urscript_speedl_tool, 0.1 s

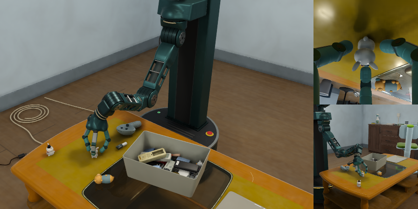R -251 873 1106, -11 93 -35, 88 -7 -47, 46, tips 0 -30 152, 28 16 152, -27 16 152. Camera 905, 1 50 87, 100 -2 0

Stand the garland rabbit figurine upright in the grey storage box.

speedl(in_tool([0.000, 0.000, 0.000, 0.00, 0.00, 0.00]), a=5)
rq_move(189)
set_thumb([0.000, 0.018, 0.000])
set_index([-0.015, -0.009, 0.000])
set_middle([0.020, -0.011, 0.000])
